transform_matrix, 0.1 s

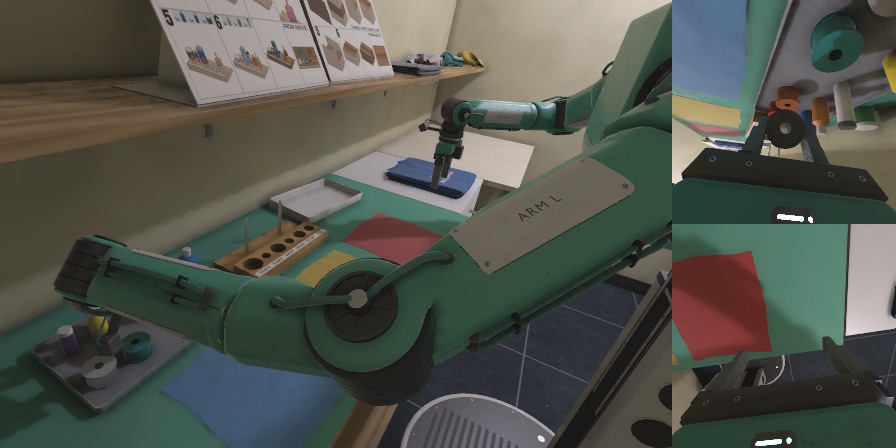R 447 -366 163, 0 0 -100, 0 -100 0, 110. L 701 416 94, 19 -66 -72, 97 22 5, 46. Base. Camera 237 743 546, 39 -79 -48, -86 -49 10
right matrix: 1.000 0.000 -0.002 0.447 0.000 -1.000 0.001 -0.366 -0.002 -0.001 -1.000 0.163; gripper: 0.110
left matrix: -0.132 0.973 0.188 0.701 0.712 0.225 -0.665 0.416 -0.689 0.046 -0.723 0.094; gripper: 0.046
base: 0.000 0.000 0.000

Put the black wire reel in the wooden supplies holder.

right matrix: 1.000 0.000 -0.002 0.446 0.000 -1.000 0.001 -0.366 -0.002 -0.001 -1.000 0.163
left matrix: -0.066 0.989 0.132 0.697 0.768 0.135 -0.626 0.407 -0.637 0.060 -0.768 0.095; gripper: 0.036
